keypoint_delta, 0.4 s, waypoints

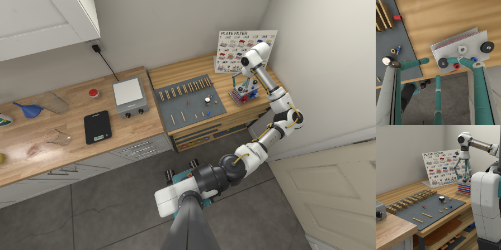R 360 834 603, 0 100 0, 92 0 -40, 56, tips 0 -35 199, 30 17 199, -30 17 200. Base. Camera 973, -1 93 36, 100 1 0

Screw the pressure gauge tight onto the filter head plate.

R385484478499500432503500566t500499500i501500500m500500500 B500500500
